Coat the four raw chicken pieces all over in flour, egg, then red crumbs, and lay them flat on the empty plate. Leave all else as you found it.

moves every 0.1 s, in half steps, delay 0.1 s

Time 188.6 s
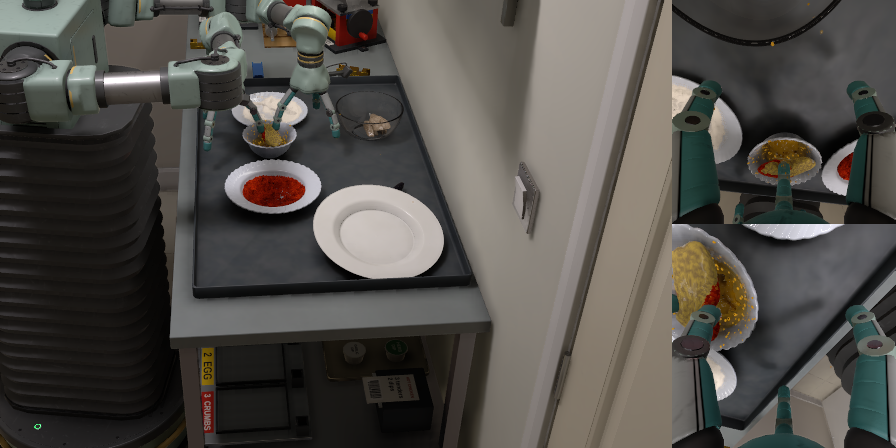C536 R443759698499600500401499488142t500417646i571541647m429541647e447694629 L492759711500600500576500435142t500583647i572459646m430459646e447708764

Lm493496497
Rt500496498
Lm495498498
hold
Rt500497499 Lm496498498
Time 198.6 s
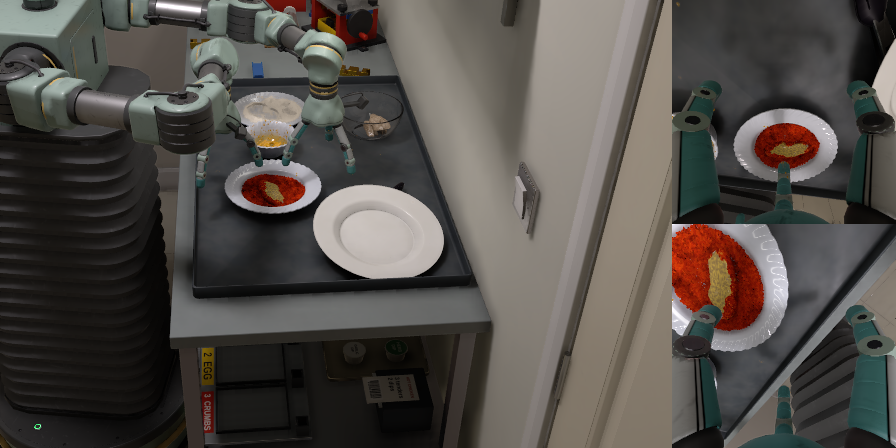C536 R445753651500600500401500488142t500418647i571541647m429541647e439688581 L500755665500600500576500434142t500583647i572459646m429459647e456701720

hold
hold
hold
hold
hold
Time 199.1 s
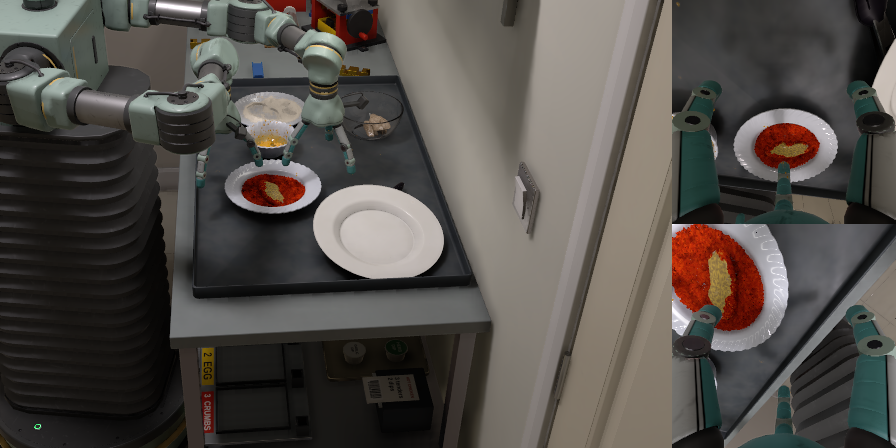C536 R445753651500600500401500488142t500418647i571541647m429541647e439688581 L500755665500600500576500434142t500583647i572459646m429459647e456701720

hold
hold
hold
hold
hold
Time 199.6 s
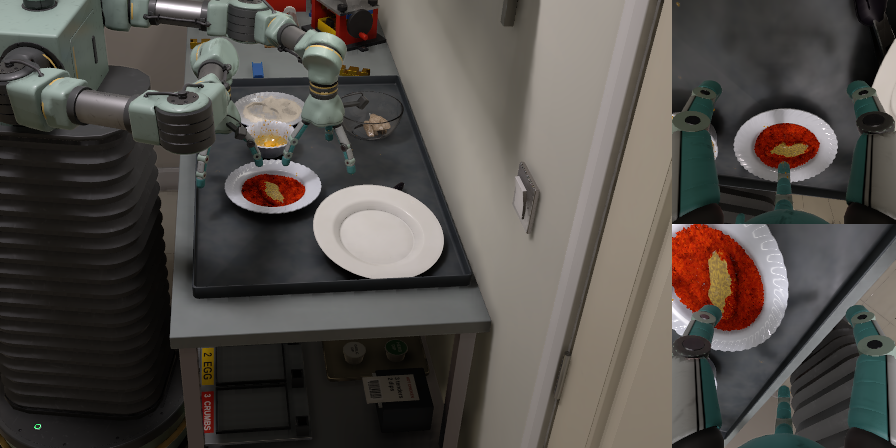C536 R445753651500600500401500488142t500418647i571541647m429541647e439688581 L500755665500600500576500434142t500583647i572459646m429459647e456701720

hold
hold
hold
hold
hold
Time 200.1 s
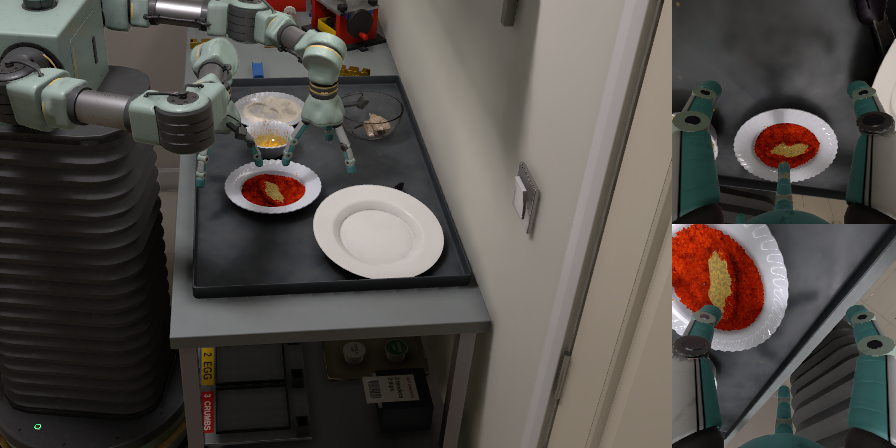C536 R445753651500600500401500488142t500418647i571541647m429541647e439688581 L500755665500600500576500434142t500583647i572459646m429459647e456701720

hold
hold
hold
hold
hold
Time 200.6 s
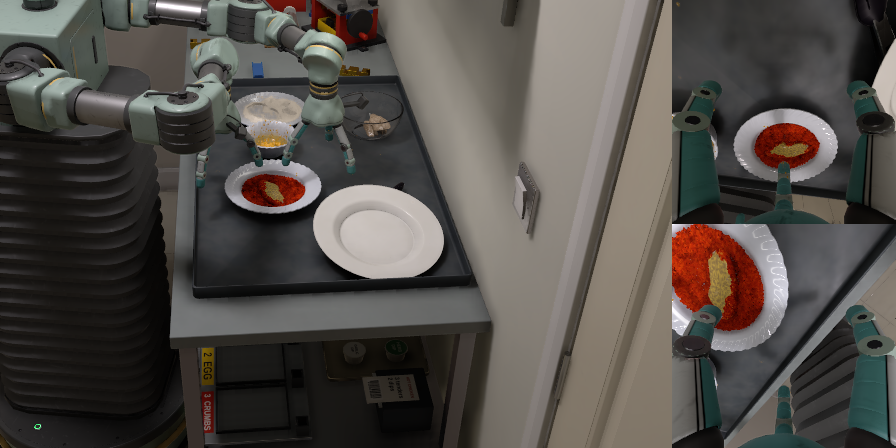C536 R445753651500600500401500488142t500418647i571541647m429541647e439688581 L500755665500600500576500434142t500583647i572459646m429459647e456701720

hold
hold
hold
hold
hold
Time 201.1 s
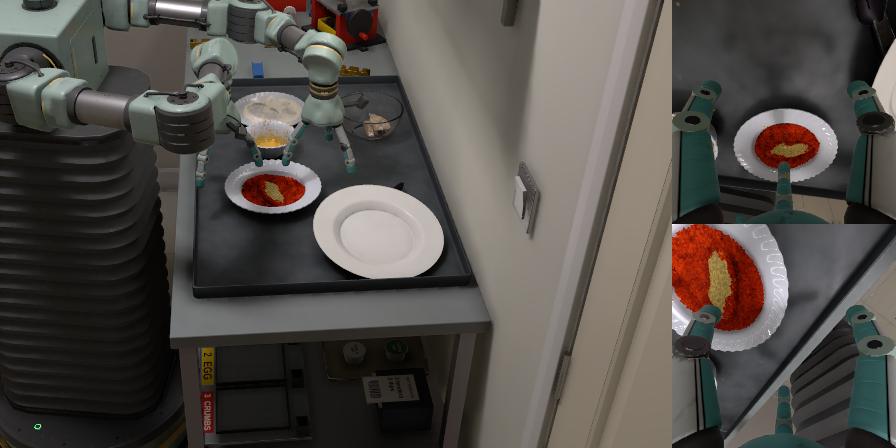C536 R445753651500600500401500488142t500418647i571541647m429541647e439688581 L500755665500600500576500434142t500583647i572459646m429459647e456701720

R498490488500508500500 L496486501t500497500i497501500m502501500
R499482471500518500500 L492478507500498500500t500489500i490505500m509505500
R501466441500534500500 L480476523500492500500t500488500i489506500m510506500
R500454413500548500500 L467484541500486500500t500490500i490505500m509505500
R500444394500558500500 L452494565500476500500t500493500i490505500m509505500e498524583
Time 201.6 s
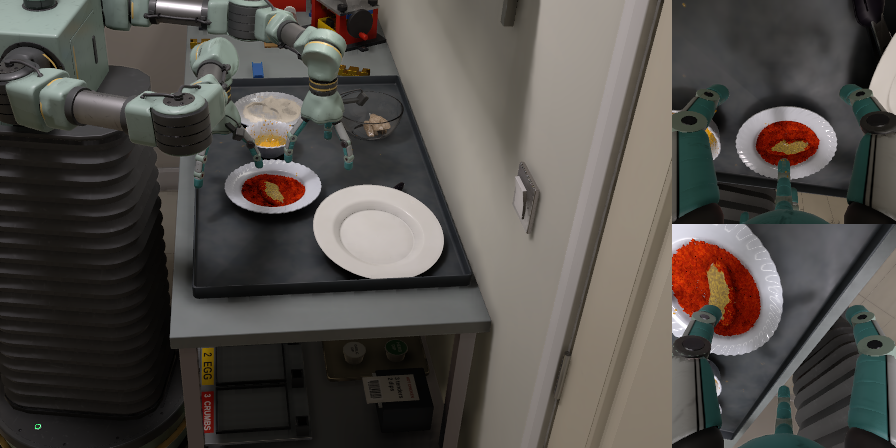C536 R446751647500600500400500496142t500418647i571541647m429541647e437687578 L499752666500600500576500435129t500573647i563464647m437464647e456700722

R502440386500564500500 L439498582500470500500t500494500i490506500m509505500
R502438381498566501500 L432500592500466500500t500495500i490506500m509505500
R502438381498566501500 L431500595500464500500t500494500i490506500m509505500
R502438381498566501500 L429502596501464502500t500493500i490506500m509506500
R502438379500566500500 L429502598501464502500t500492500i490506500m509506500e472514606
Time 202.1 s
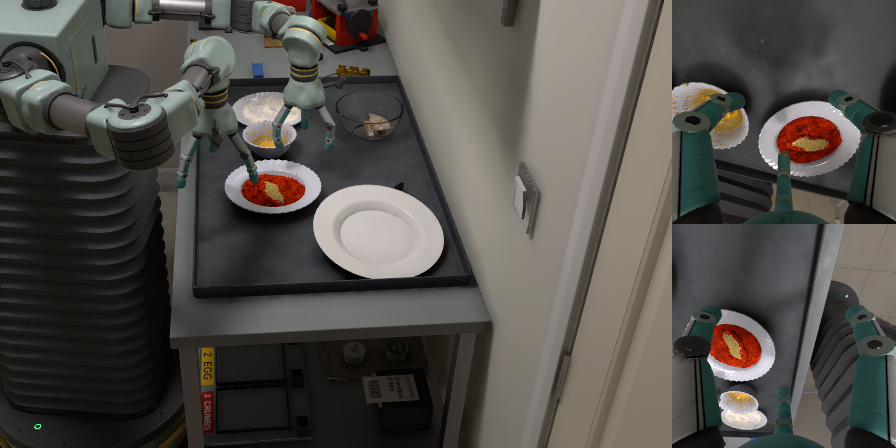C536 R446739624500600500407500538142t500418647i571541647m429541647e423682558 L488752681501600500587499451101t500563647i548472647m450471647e454705742

R502438379500568500500 L429502598501464502500t500492500i490506500m510506500e468506606
R502438379500568500500 L429500598500464500500t500491500i490506500m510506500e463506603
R503438383498566501500 L427500596501464502500t500491500i495503500m510506500e457514599
R502440387498562501500 L429500596500464500500t500491500i495503500m505502500
R503450408498552501500 L429500596501464502500t500488500m505502500
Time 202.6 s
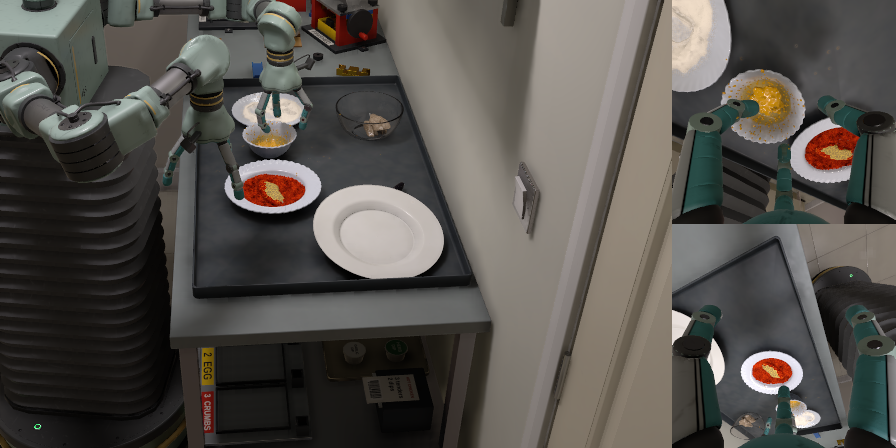C536 R447727600500600501435499576142t500418647i571541647m429541647e405679544 L474753700501600500597499475070t500549647i534480647m464480647e448707764

R500464432498538501500 L431502597500464500500t500499499i498501499m503501499
R500478462498522501500 L429502598501464502500t500491498i487508496m514508496
L429502598500464500500t500496500i499500500m501501500
L429500596501464502500t500490498i491505497m509506497
R498496501 L429500596500464500500t500499501i506497502m494497502
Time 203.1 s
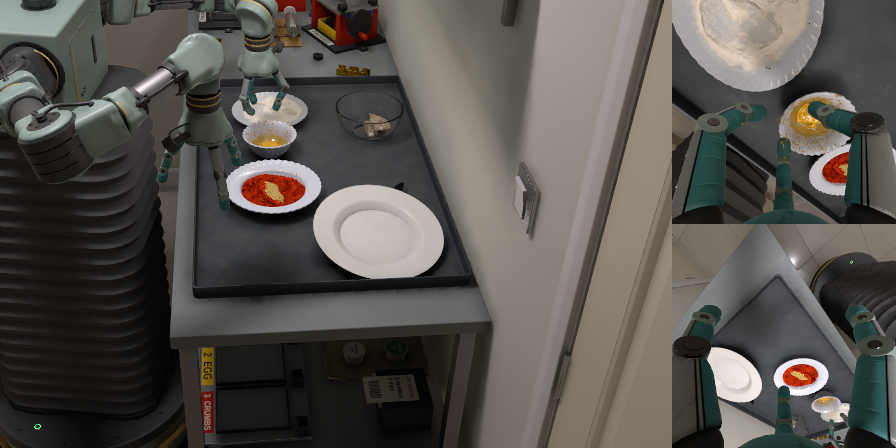C536 R448721586500600500456499590142t500418647i571541647m429541647e397677540 L461753719501600500600499500048t500537646i526485645m474485645e436710783

L431500595501464502500i505497501m495497501
L433502590500466500500t500502501
L444500573501472502500
L457500554500478500500
L475498532
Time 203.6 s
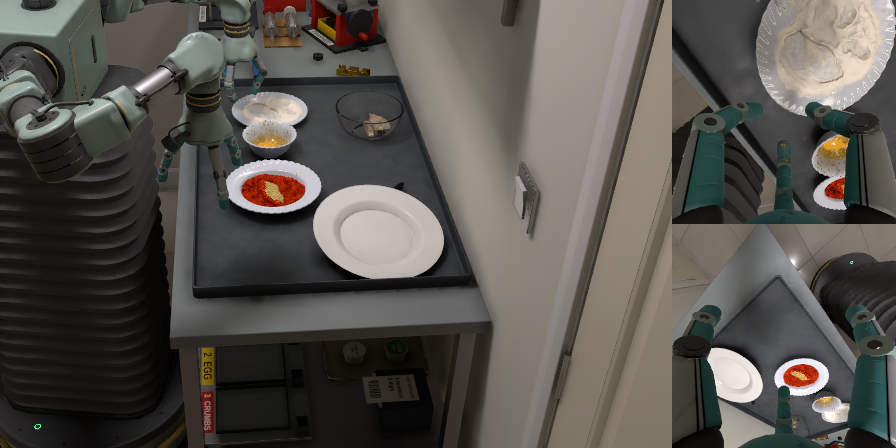C536 R448720586500600500456500590142t500418647i571541647m429541647e397677540 L448754738500600500597500524055t500536647i531482646m469482646e419711800

hold
hold
hold
hold
hold
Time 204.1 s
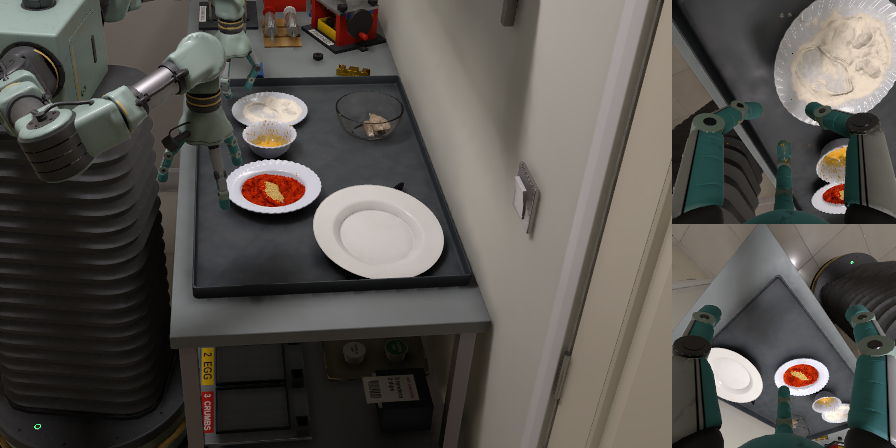C536 R448721586500600500456500590142t500418647i571541647m429541647e397677540 L445754742500600500596500529056t500536646i531482646m469482646e414710803

hold
B501497496
L498498501 B505488485
B510474469
B514461453
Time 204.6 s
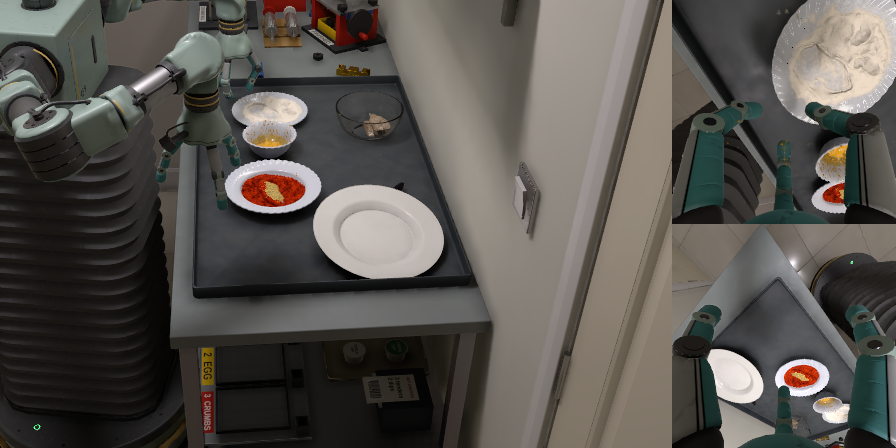C536 R446720584500600499458500591142t500418647i571541647m429541647e395676537 L446754740501600500596500528056t500536646i531482646m469482646e417710800

B517451440
B518444432
B519441429
B519442431
R493492511499500498500 B517448437
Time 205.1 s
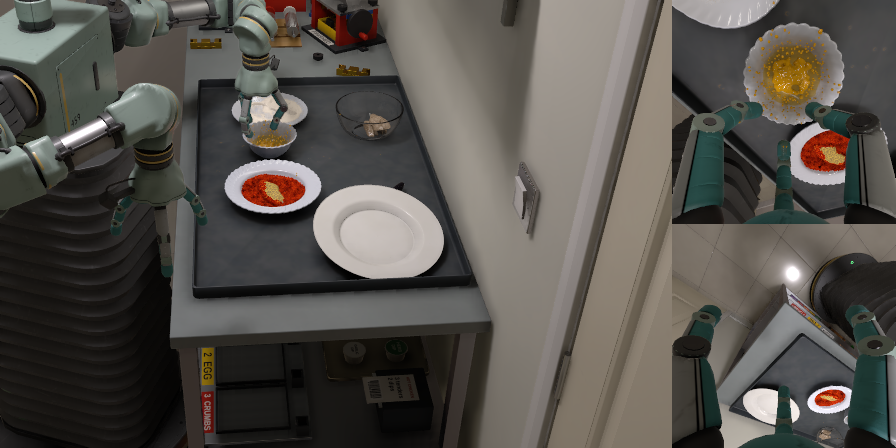C536 R431721537499600501478499598142t500418647i571541647m429541647e370677504 L464754689500600500600500506056t500536646i531482646m469482646e448710756

B514457447
B511469461
B507482477
hold
hold
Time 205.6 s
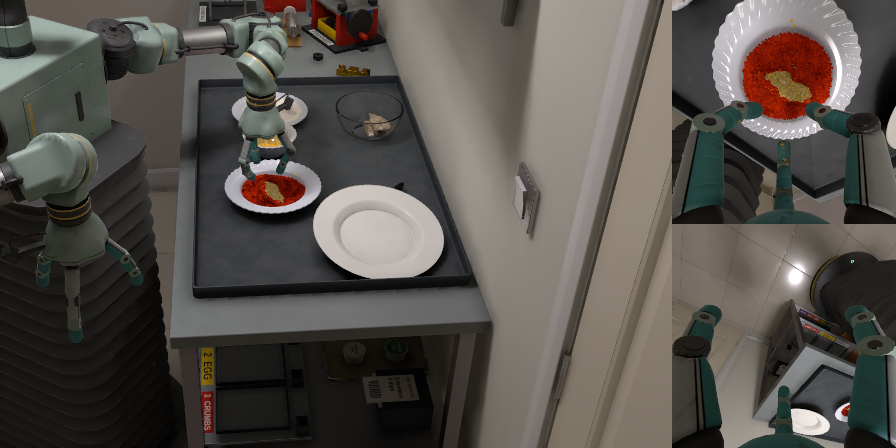C536 R410721504500600501495499600142t500418647i571541647m429541647e345676483 L468754648501600501599500489056t500536646i531482646m469482646e464710719

hold
hold
hold
hold
hold
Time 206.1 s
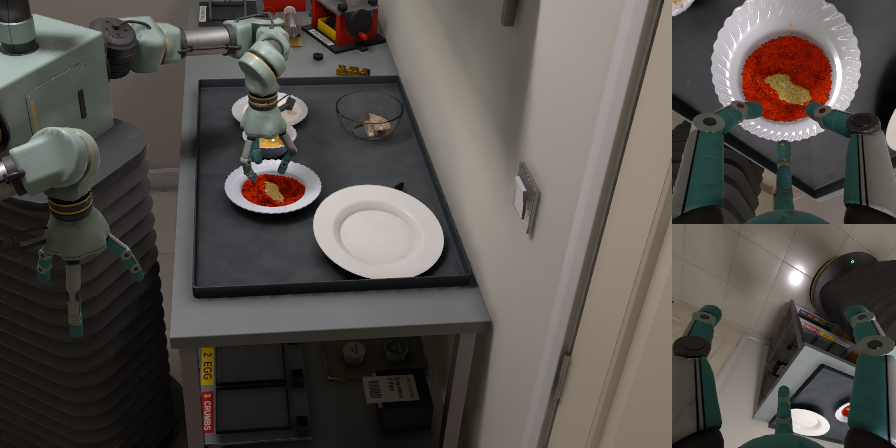C536 R410720506500600500495500600142t500418647i571541647m429541647e345677483 L469754650500600500599500489056t500536646i531482646m469482646e465710718

hold
hold
hold
hold
hold
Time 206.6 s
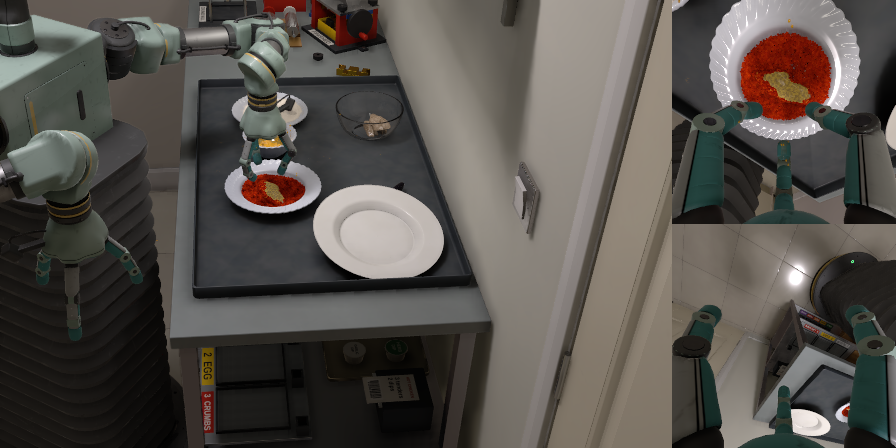C536 R410720505500600500495500600142t500418647i571541647m429541647e345677483 L469754650500600500599500489056t500536646i531482646m469482646e465710718

hold
hold
L498498501
hold
hold
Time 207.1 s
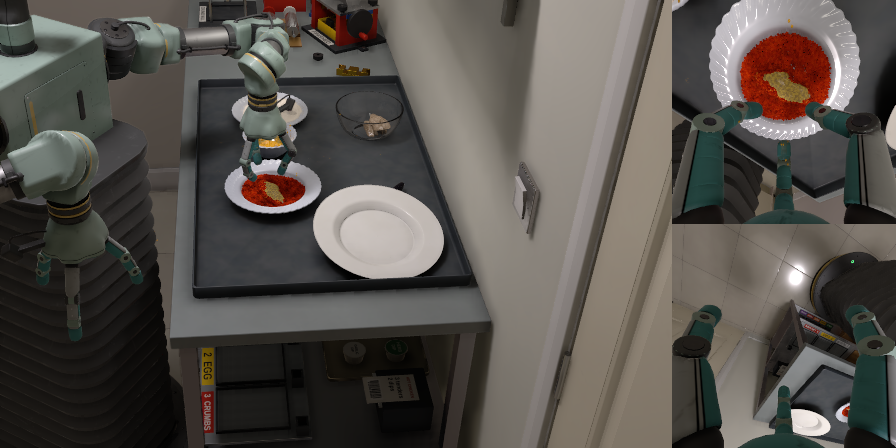C536 R410721505500600500495500600142t500418647i571541647m429541647e345677483 L469754649500600500599500489056t500536646i531482646m469482646e465710718

R498498501
hold
hold
hold
hold
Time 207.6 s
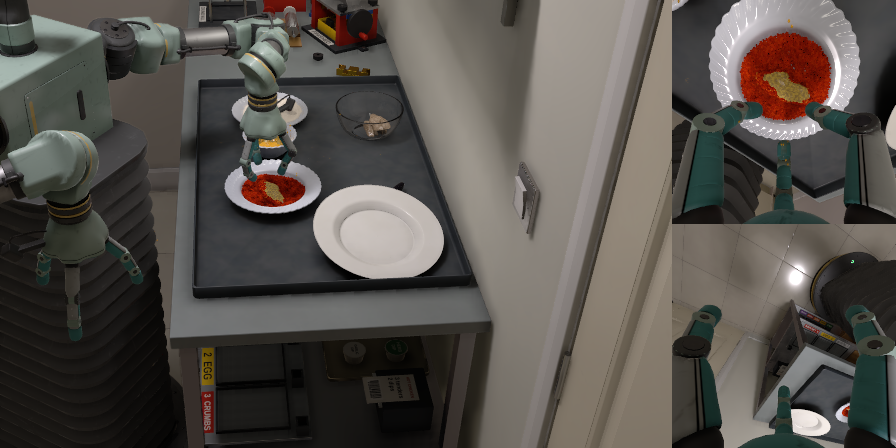C536 R410721505500600500495500600142t500418647i571541647m429541647e345677483 L469754649500600500599500489056t500536646i531482646m469482646e465710718

hold
hold
hold
hold
hold
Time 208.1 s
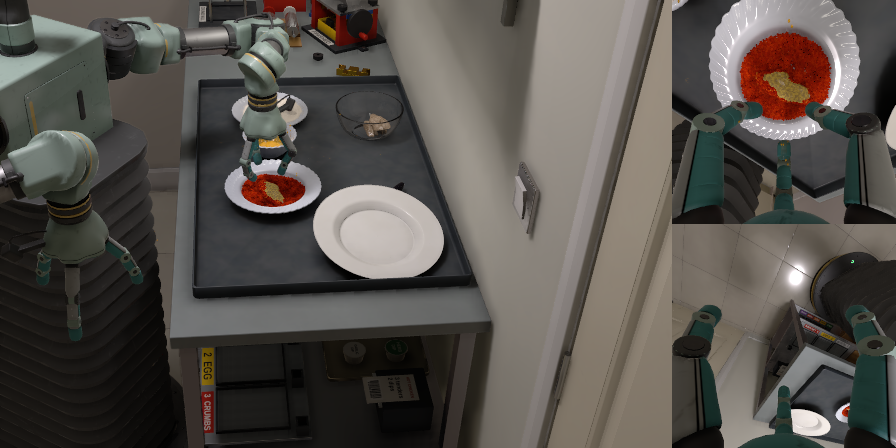C536 R410721505500600500495500600142t500418647i571541647m429541647e345677483 L469754649500600500599500489056t500536646i531482646m469482646e465710718

hold
hold
hold
hold
hold
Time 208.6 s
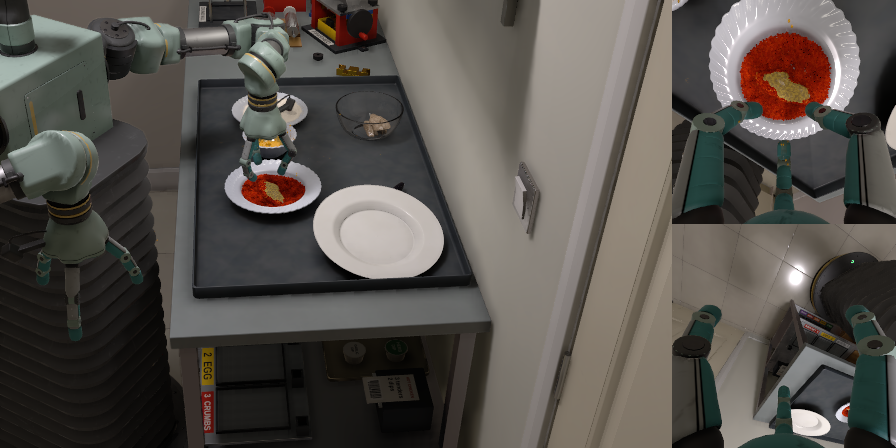C536 R410721505500600500495500600142t500418647i571541647m429541647e345677483 L469754649500600500599500489056t500536646i531482646m469482646e465710718

hold
hold
L503508503513498508500
L509520503531498517500
L521540506555496532500
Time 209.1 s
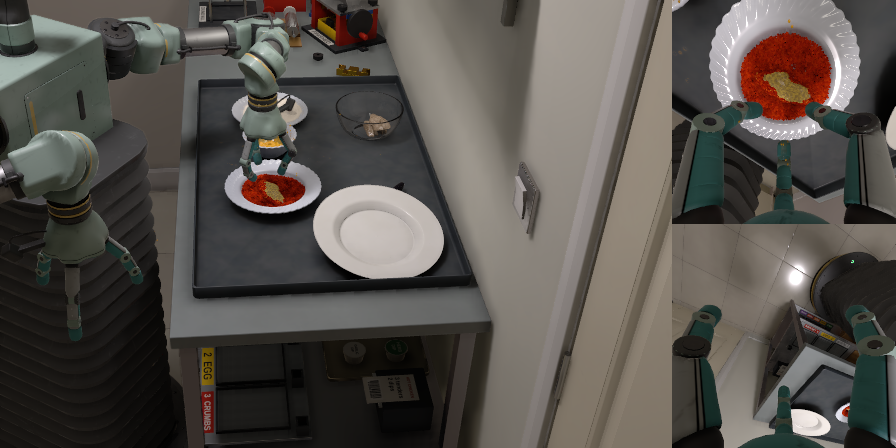C536 R410721505500600500495500600142t500418647i571541647m429541647e345677483 L469754650500600501599501489056t500536646i531482646m469482646e465710717

L527554506573494541500
L525560506570494540500
L519558506554496528500e540486404
L509548508530498515500e522492440
L502536506515498506500t500496500i497502500m503502500
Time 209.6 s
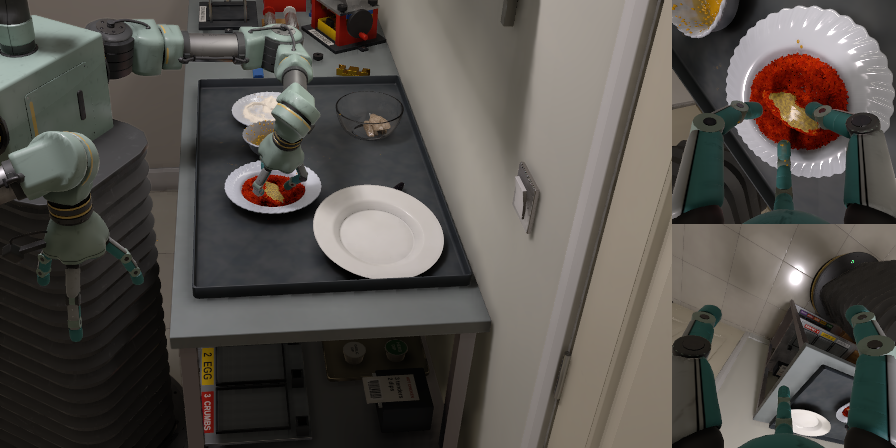C536 R411721505500600500495500600142t500418647i571541647m429541647e345677483 L473764651476588540596527498056t500536646i531482646m469482646e475708697

L497522505t500495500i496502500m504502500
L499512503501500497500t500495500i496502500m504502500
L498506501501500496500t500495500i496502500m504502500e503494491
L497504499503500495500t500495500i496502500m504502500e504492488
L497504499503500495500t500495500i496502500m504503500e504488492
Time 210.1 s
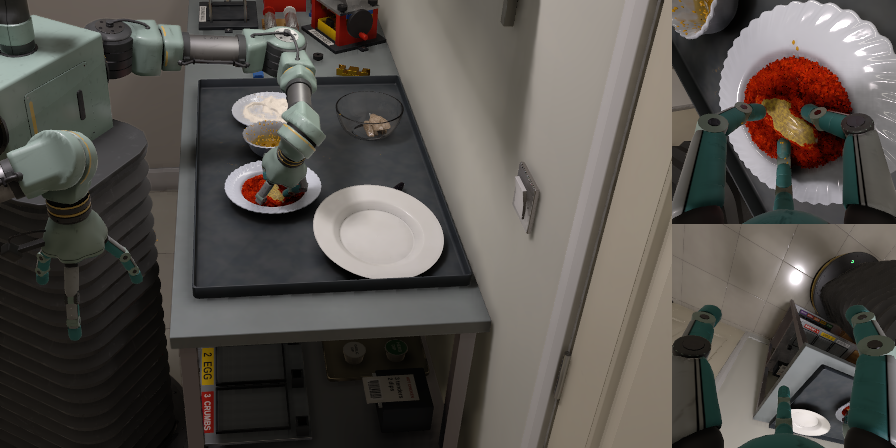C536 R410720505500600500495500600142t500418647i571541647m429541647e345677483 L473770652474585546596529501046t500530646i527484646m473484646e476708694

Lt500495500i496502500m504503500e504488492
Lt500495500i496502500m504503500
Lt500495500i496502500m504503500
Lt500495500i496503500m504503500
Lt500495500m505504500
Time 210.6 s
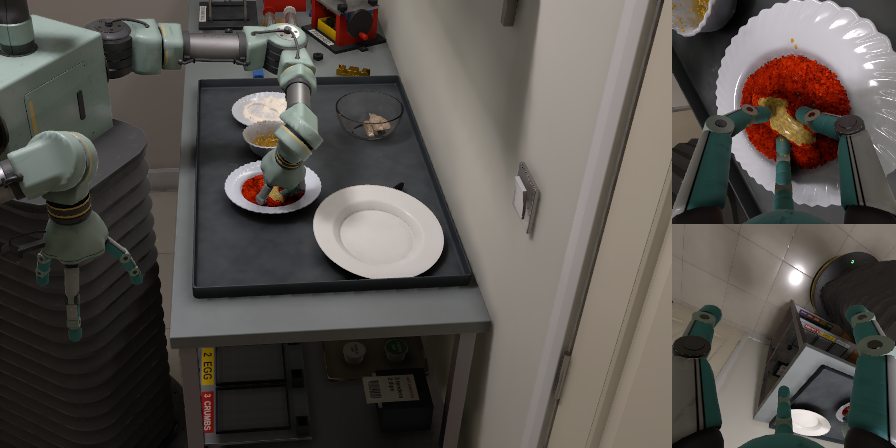C536 R410721505500600500495500600142t500418647i571541647m429541647e345677483 L473770652476585547596527501034t500524647i521487646m477486647e477705693

Lt500494499i496503500
Lt500494499i496502500m506505499
Lt500493499i496502500m506506499
Lt500499499i496502500m502504498
Li496502500
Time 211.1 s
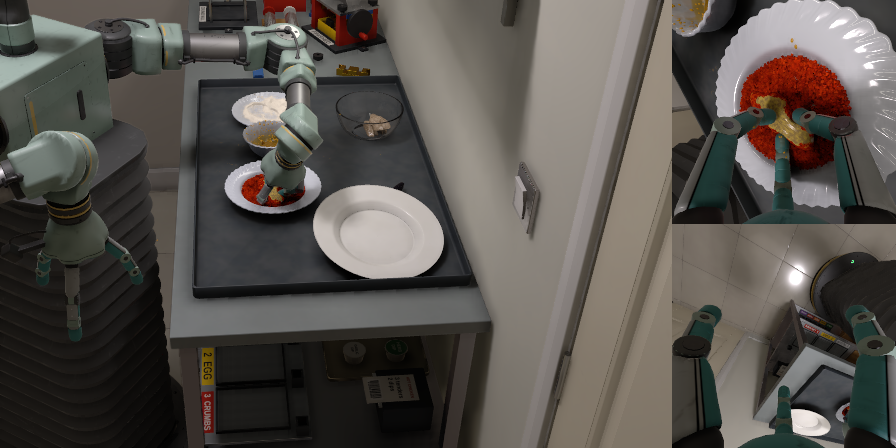C536 R410721505500600500495500600142t500418647i571541647m429541647e345677483 L473770652476585547596527501025t500519647i516491646m480486648e477705693

Li496503500
Li495503500m501503499
Li495503499
Lt500499499i494503499m501502499
Li494503499
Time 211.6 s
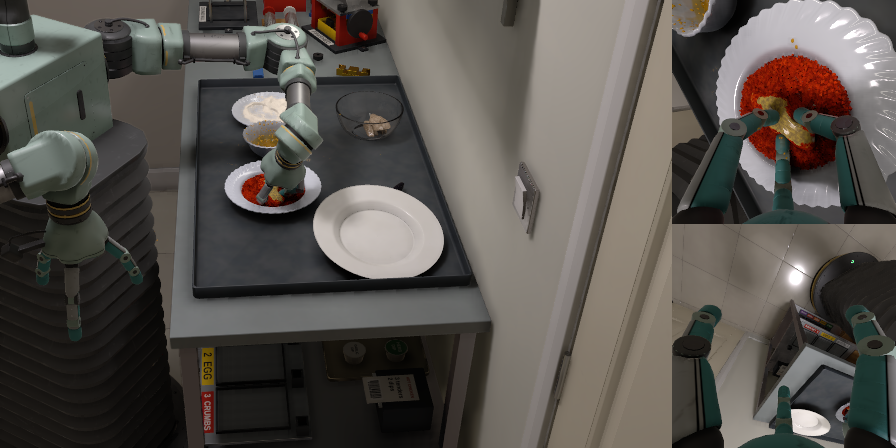C536 R410721505500600500495500600142t500418647i571541647m429541647e345677483 L473770652476585547596527501024t500522647i513493648m480486647e477705693

Li494503499m501503499
Lt500499500i493504499m500502500
Lt500498499i495502497m502503499
Lt500496498i493503496m505504498
Lt500495498i494503496m505505498
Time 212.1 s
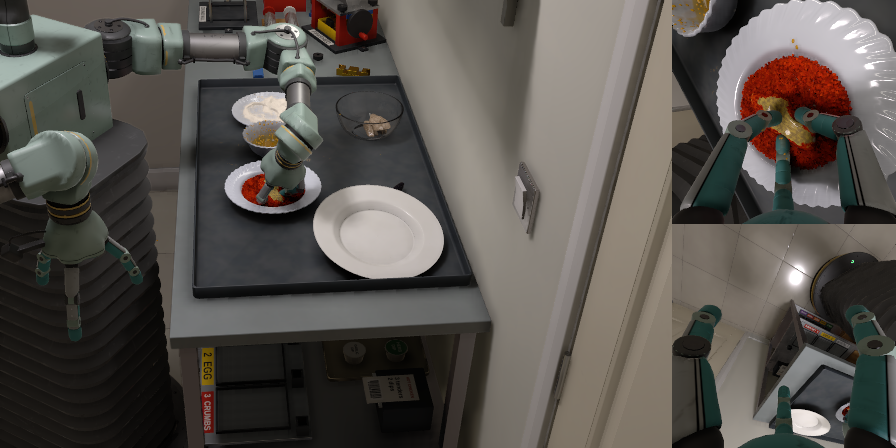C536 R410721505500600500495500600142t500418647i571541647m429541647e345677483 L473770652476585547596527501024t500523647i510495648m478486647e477705693

hold
Lt500496499
hold
hold
hold
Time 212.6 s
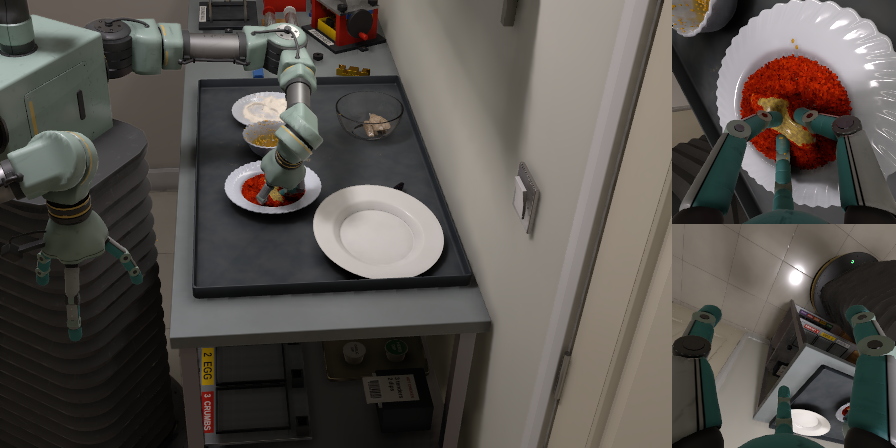C536 R410721505500600500495500600142t500418647i571541647m429541647e345677483 L473770652476585547596527501021t500522646i509495647m480487647e477705693

L499490503
L499474503
L498450501497502499500e503460501
L496430501491506499500e499448515
L494424500470516499500e487454544
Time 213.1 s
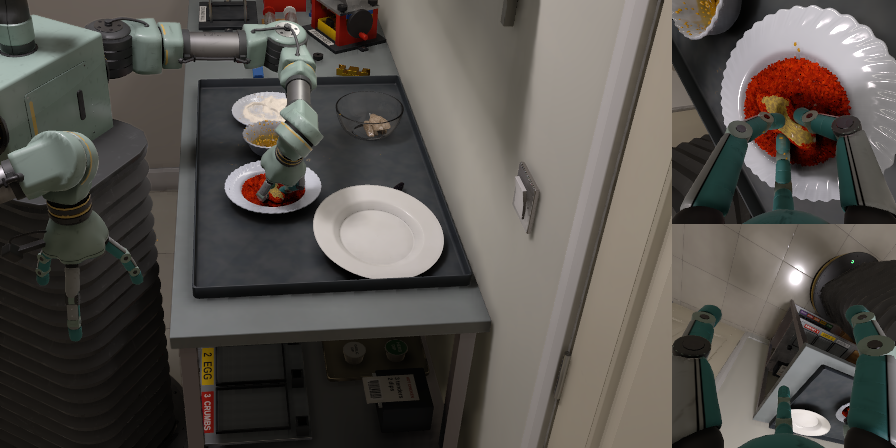C536 R410721505500600500495500600142t500418647i571541647m429541647e345677483 L473767652476585547596527501018t500521647i506497645m480487647e477703693

L489430499446528503500
L487450498423540505500
L485468501409550505500
L485484501400554504500
L485490501398554505500
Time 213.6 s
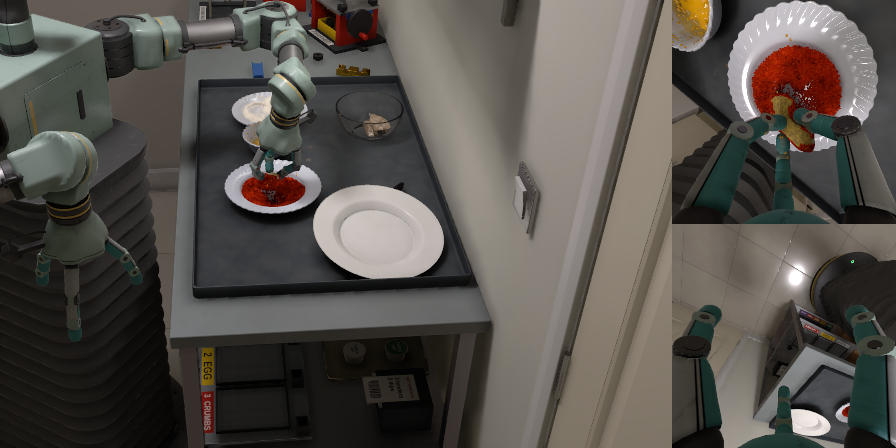C536 R410721505500600500495500600142t500418647i571541647m429541647e345677482 L472756651480596517593524473017t500521646i504498645m480487647e471699710

L487494498396554505500
L486496496396554505500
L490498495394554504500
L492498494398552503500
L497502499410544501500
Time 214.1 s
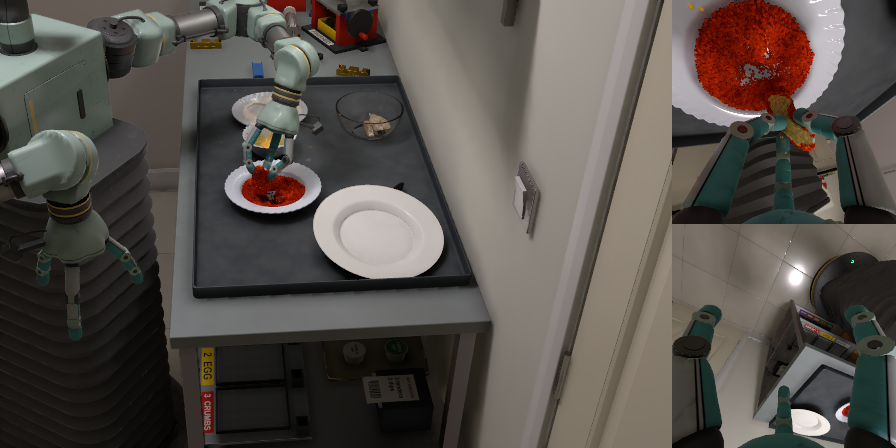C536 R410720505500600500495500600142t500418647i571541647m429541647e345677483 L468755648470586459573493432016t500521646i504498645m481487647e452703734

L504508505427534501500
L512520517452522501500
L518530528
L521538537493506498500
L522538541503502495500
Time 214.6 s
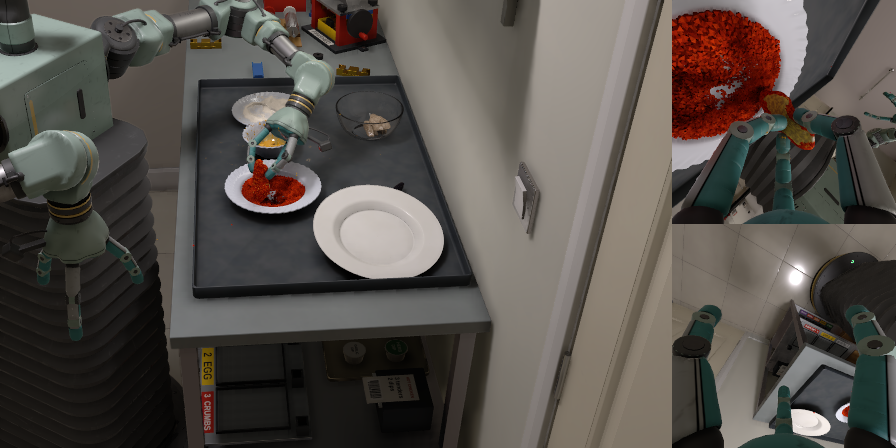C536 R410721505500600500495500600142t500418647i571541647m429541647e345677482 L470757650456560433557461428016t500521646i504498645m481487647e447705738

L523538543512500492500
L522532541517500488500
L520526533517500488500
L515514525514500491500
L510492518509500495500t500501499i506497501m500502499
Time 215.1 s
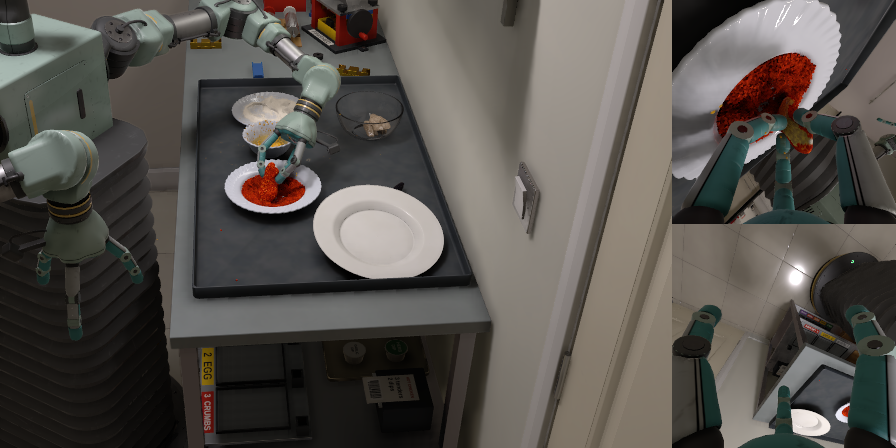C536 R410720505500600500495500600142t500418647i571541647m429541647e345676483 L475765658459566437554462425016t500521646i504498645m481487647e447706738

L506470513t500507500i516491502m495499500
L503468508t500510500i522487502m492497500
Lt500509500i518489501m493497500
Lm495498500
Lt500502500i505497500m498499500
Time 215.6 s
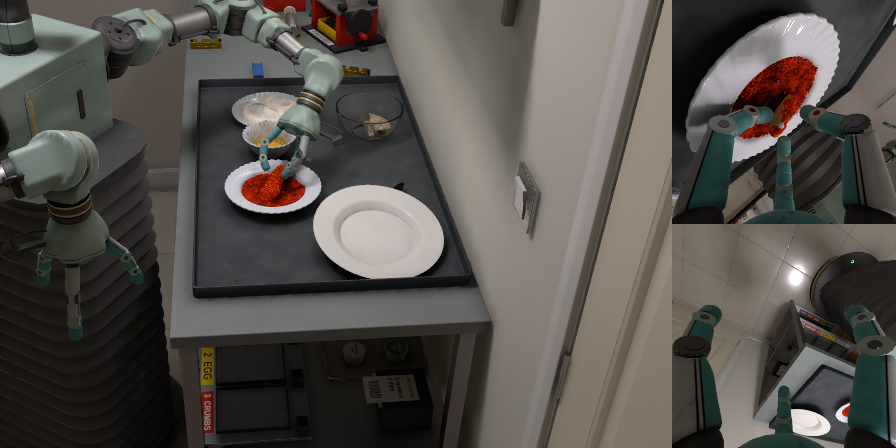C536 R410721505500600500495500600142t500418647i571541647m429541647e345676483 L477762660461569440554464424042t500531646i523487647m474485647e446704739

hold
Lt500499500
hold
hold
L497496497
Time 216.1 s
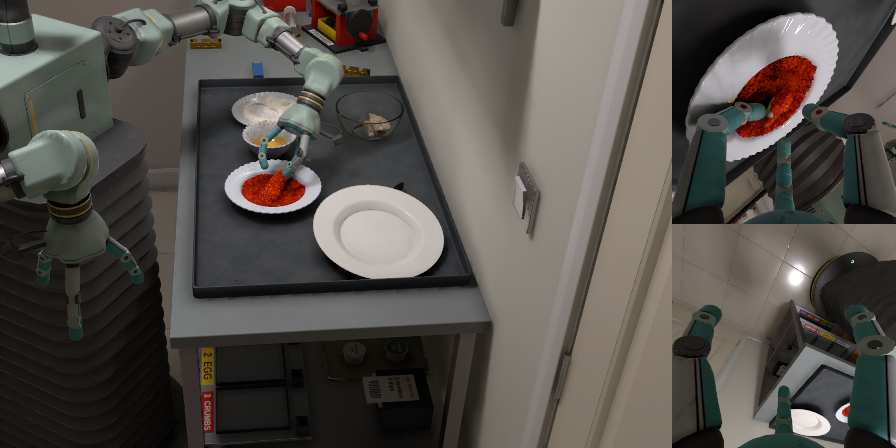C536 R410721505500600500495500600142t500418647i571541647m429541647e345676483 L477762660461569440554464424048t500532646i528484647m472484647e446704739

hold
hold
hold
L497498499
hold
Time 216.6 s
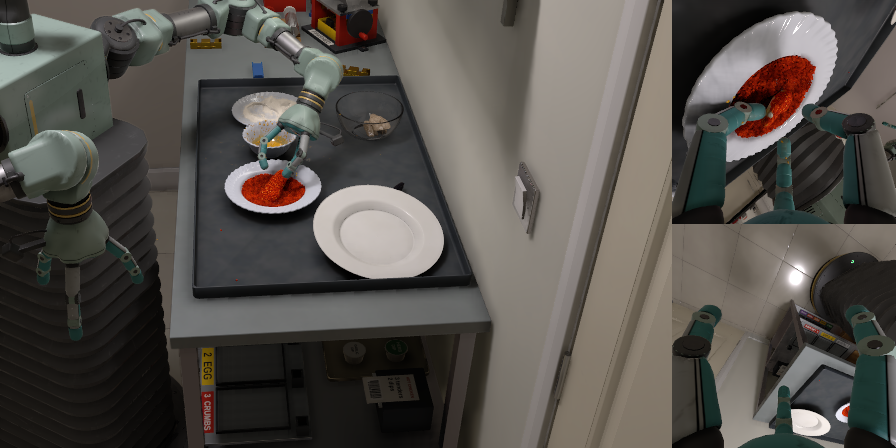C536 R410721505500600500495500600142t500418647i571541647m429541647e345676483 L477762660461569440554464424048t500532646i528484647m472484647e446704739

hold
hold
L502492506
L504482511501500497500t500505500i504498500m496498500
L504466513510500492500
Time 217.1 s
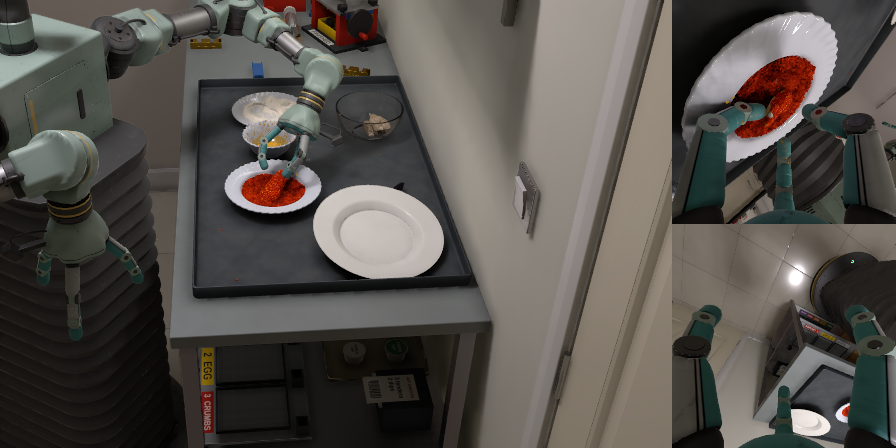C536 R410721505500600500495500600142t500418647i571541647m429541647e345676483 L477762660460569440554464424048t500532646i528484647m472484647e446704739

L497454509523500486500m496498500
L478462492544502473500
L463478477564502459500
L450498464580500448500
L450510458583500445500
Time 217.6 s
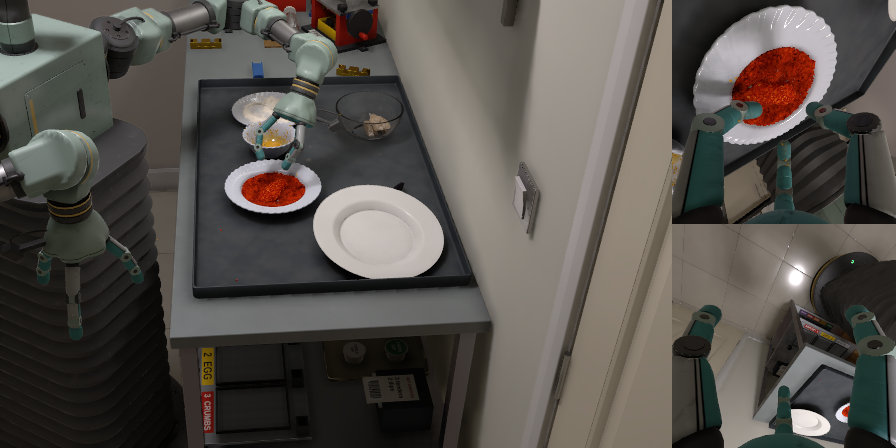C536 R410720506500600500495500600142t500418647i571541647m429541647e345676483 L475757661469584455549474417057t500537646i532482647m468482647e446701740

L460512463569498449500
L471510472552498461500
L484504484532498475500
hold
hold
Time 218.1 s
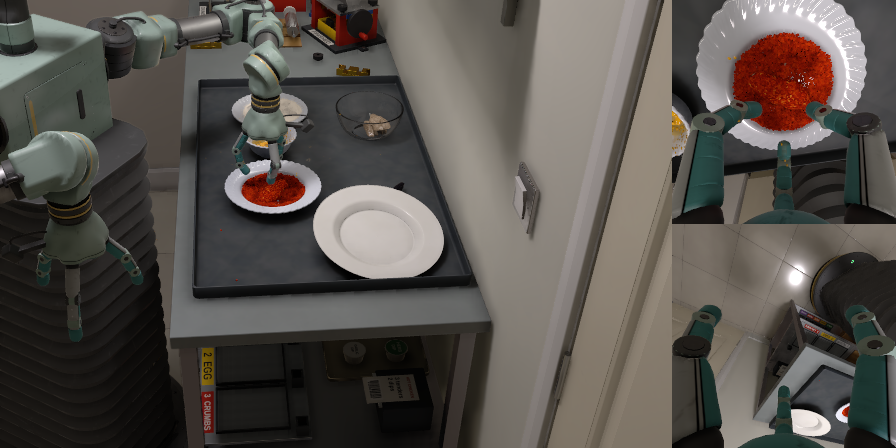C536 R410721505500600500495500600142t500418647i571541647m429541647e345676482 L468759655498600498545499411058t500537646i532482647m468482647e459704727

hold
hold
hold
hold
hold
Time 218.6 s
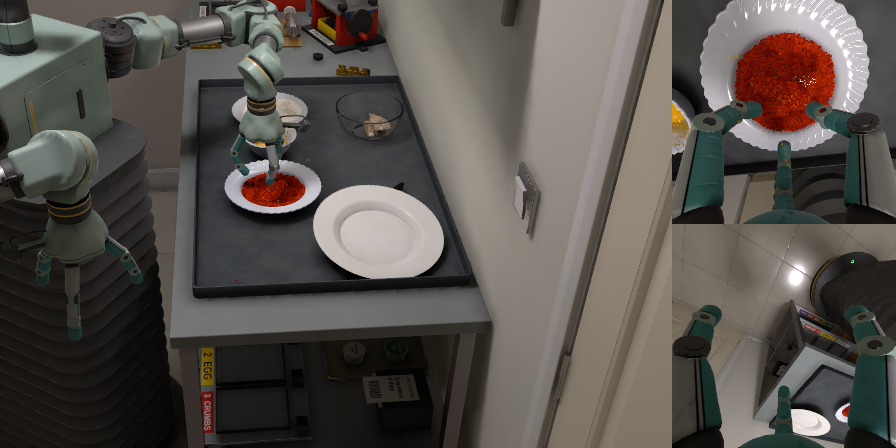C536 R410721505500600500495500600142t500418647i571541647m429541647e345676483 L468760655500600500545500411058t500537646i532482647m468482647e460704725

hold
hold
hold
hold
hold
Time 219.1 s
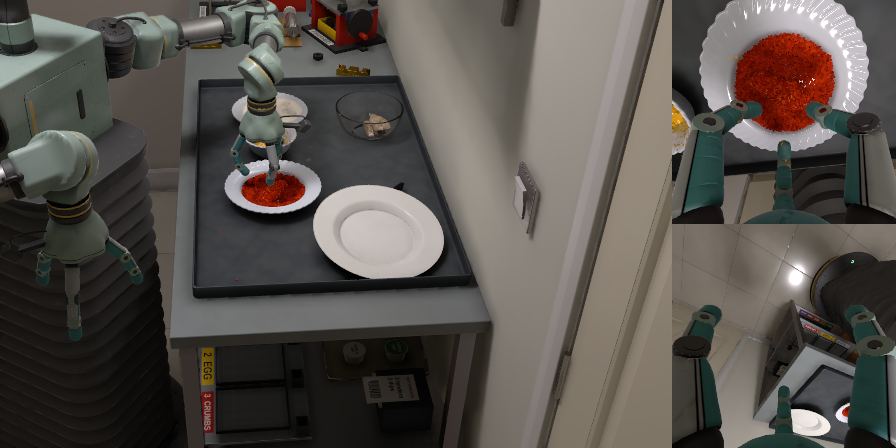C536 R410721505500600500495500600142t500418647i571541647m429541647e345676483 L468760655500600500545500411058t500537646i532482647m468482647e460704725

hold
hold
hold
hold
hold
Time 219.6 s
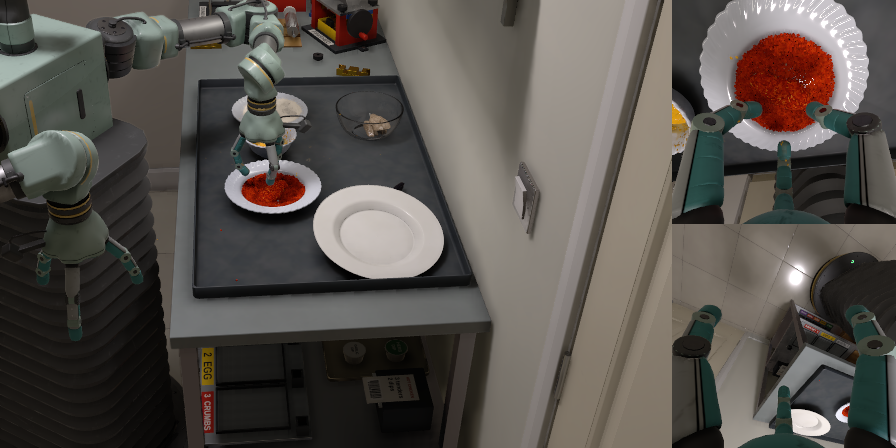C536 R410721505500600500495500600142t500418647i571541647m429541647e345676483 L468760655500600500545500411058t500537646i532482647m468482647e460704725

hold
hold
hold
hold
hold
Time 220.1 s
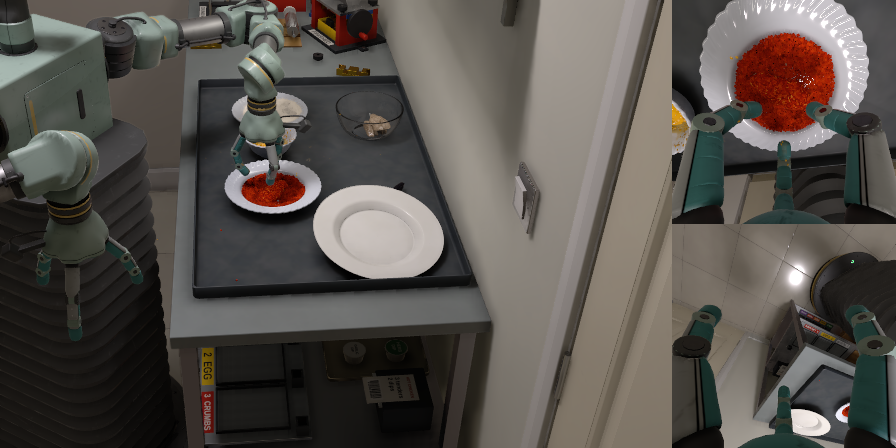C536 R410721505500600500495500600142t500418647i571541647m429541647e345676483 L468760655500600500545500411058t500537646i532482647m468482647e460704725

hold
hold
hold
hold
hold
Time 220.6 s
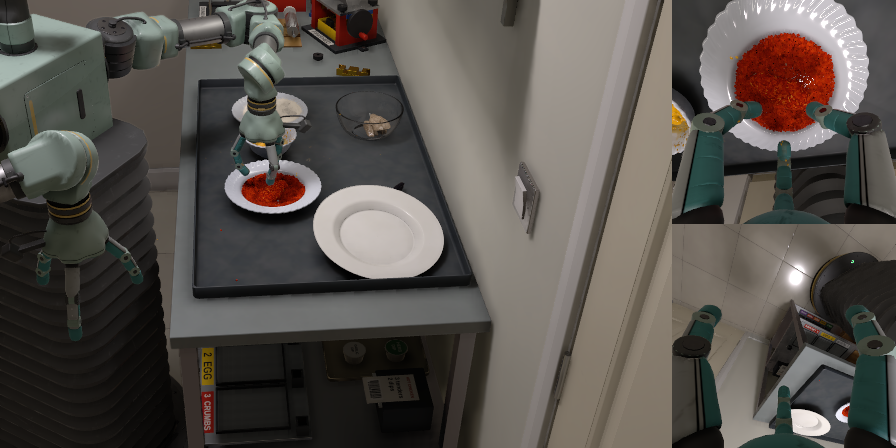C536 R410721505500600500495500600142t500418647i571541647m429541647e345676483 L468760655500600500545500411058t500537646i532482647m468482647e460704725

hold
hold
L506504498500514500500t500504500i504498500m497498500
L513512496500532500500
L527526491500558500500
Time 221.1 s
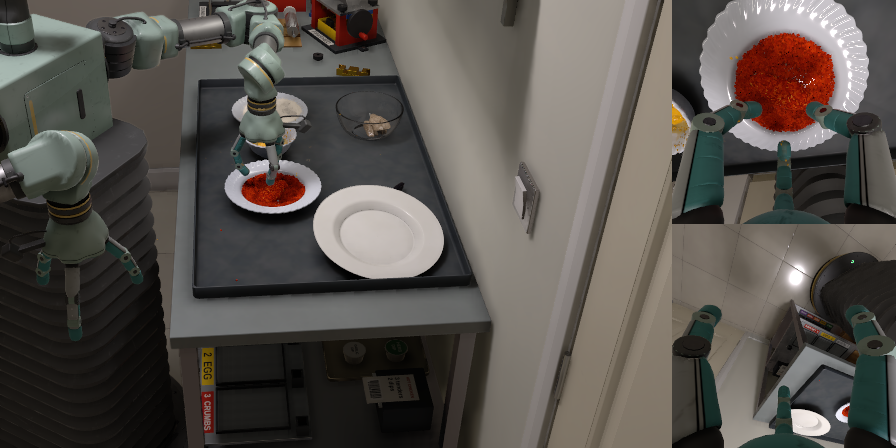C536 R410721505500600500495500600142t500418647i571541647m429541647e345676483 L468760655500600500544500410059t500538646i533481647m467481647e460704725

L535536490500576500500i501499500
L531544492500570500500
L521546495499550498500
L509542497499528498500
L502534499t500496500i496502500m504502500
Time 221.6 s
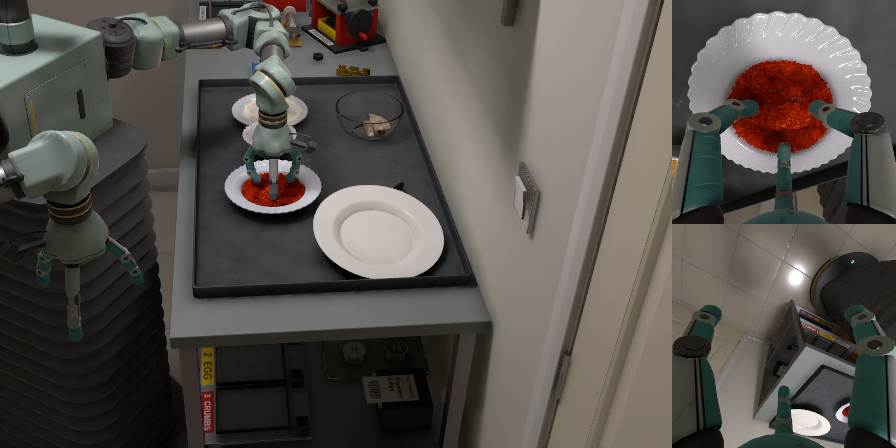C536 R410721505500600500495500600142t500418647i571541647m429541647e345676483 L474767654500600500504500400065t500541646i535480647m465480647e462706723

L498522501t500495500i496503500
Lt500495500i496503500m505503500
Lt500495500i496503500m505503500
Lt500495500i495502500
Lt500495500i495502500m504503500
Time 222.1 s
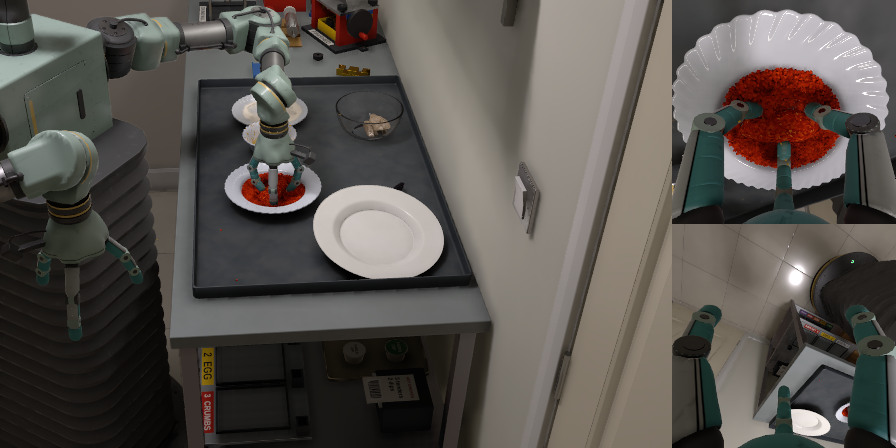C536 R410721505500600500495500600142t500418647i571541647m429541647e345676483 L474772653501600500498500400054t500535646i531483647m470483647e462708723

Lt500495500i495502500m505503500
Lt500495500i495503500
Lt500495500i495503500m505503500
Lt500494500i495503500m505503500
Lt500494499i494503499m506503499
